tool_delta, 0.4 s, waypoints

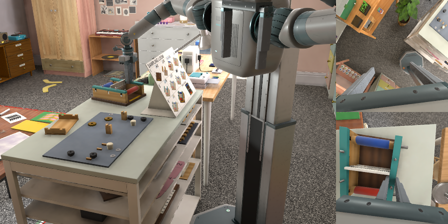R -248 611 1998, 0 100 0, 50 0 86, 21. L 182 202 840, 0 100 0, -45 0 89, 128. Base. Camera 698, -1 38 92, 100 2 0

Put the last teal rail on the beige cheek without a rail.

R499499501500499500513 L500499500500499500500 B500500500
